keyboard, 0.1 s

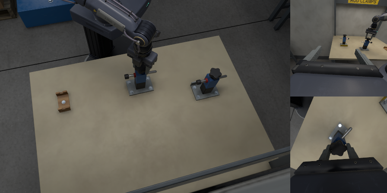R 29 906 557, -1 100 0, 85 0 -52, 50. L 292 748 1126, 24 16 -96, -97 4 -24, 110. Base. Camera 1074, 5 90 42, 100 -5 0

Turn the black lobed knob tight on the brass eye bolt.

R> e11 x6
